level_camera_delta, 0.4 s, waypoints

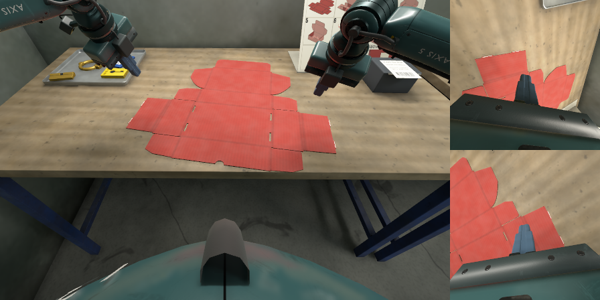R 239 297 473, 6 90 43, 91 13 -40, 0. L -240 277 534, 14 91 39, 44 -41 80, 0. Base. Head 0 48. Camera 1189, 0 74 67, 100 0 0

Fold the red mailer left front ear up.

R532535540508508500501 L516531551508470491500 B500500500 E500500
